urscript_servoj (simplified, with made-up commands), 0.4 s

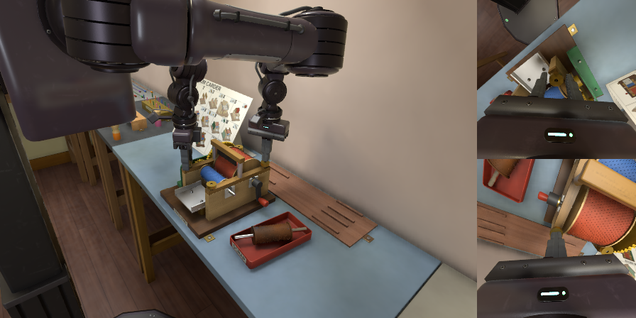R joints 84 18 -103 78 -75 -3 124, 515 -70 1019, 0 0 -100, -44 90 0, 0. L joints 82 25 -110 118 -72 -17 141, 317 63 1001, 0 0 -100, 66 75 0, 36. Torso joints 913. Base. Camera -41 -611 1444, 55 67 -49, 78 -62 4
right: servoj([1.4713, 0.3188, -1.7907, 1.3584, -1.3040, -0.0444, 2.1601])
right: rq_move(255)
left: servoj([1.4366, 0.4366, -1.9154, 2.0607, -1.2653, -0.2990, 2.4548])
left: rq_move(172)
set_torso([0.913])
set_base([0.000, 0.000, 0.0000])

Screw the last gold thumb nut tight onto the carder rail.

right: servoj([1.4685, 0.3183, -1.7917, 1.3537, -1.3020, -0.0452, 2.1572])
left: servoj([1.3917, 0.4483, -1.8744, 2.0483, -1.2997, -0.3228, 2.9341])
set_torso([0.915])
set_base([0.000, 0.000, -0.0005])
